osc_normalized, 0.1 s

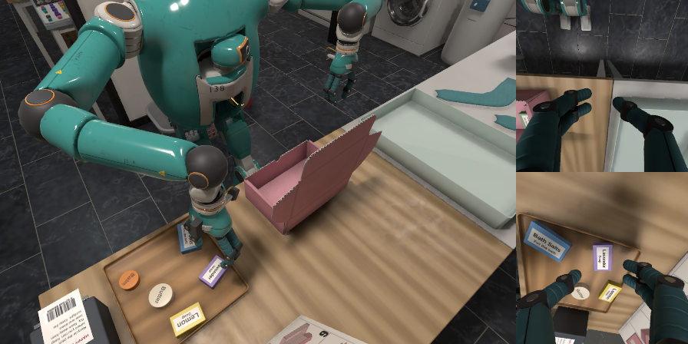R 552 -304 898, 6 -13 -99, 92 39 0, 59, tips 0 -38 145, 12 38 147, -12 38 147. L 352 276 934, 6 0 -100, 0 100 0, 29, tips 0 24 146, 12 -23 147, -12 -23 147. Base. Camera 850 -384 1480, -54 37 -75, 58 81 -2

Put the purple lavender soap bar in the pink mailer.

[0.009, -0.010, -0.010, -0.008, -0.004, -0.016, 0.05, 0.000, 0.000, 0.000, 0.000, 0.000, 0.000, 0.000, 0.000, 0.000, 0.000, 0.000, 0.000, 0.000, 0.000, 0.000, 0.54, 0.000, 0.000, 0.000, 0.000, 0.000, 0.000, 0.000, 0.000, 0.000, 0.000, 0.000, 0.000]
